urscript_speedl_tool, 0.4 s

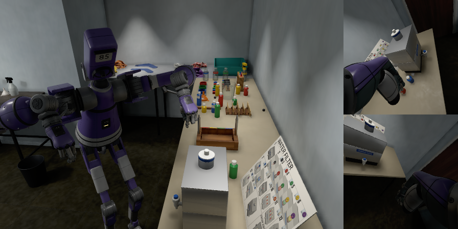R -391 510 724, -1 100 0, 65 1 -76, 0, tips 15 44 117, 21 47 124, 7 46 122, -10 43 56. L 50 538 1007, -1 100 3, -43 -3 90, 0, tips 21 -44 80, 17 -48 125, 6 -43 75, -10 -40 66. Base. Camera 818, -2 43 90, 100 4 0

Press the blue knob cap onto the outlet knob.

halt
